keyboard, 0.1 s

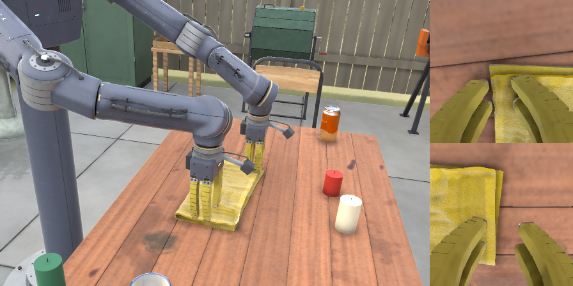R 2 577 824, 0 100 0, -32 0 -95, 37. L 144 607 1102, 1 100 3, -24 3 -97, 26. Camera 1370, 2 44 90, 100 -4 0

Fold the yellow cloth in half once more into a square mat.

R> x2 L> d1 r11 w2 z3
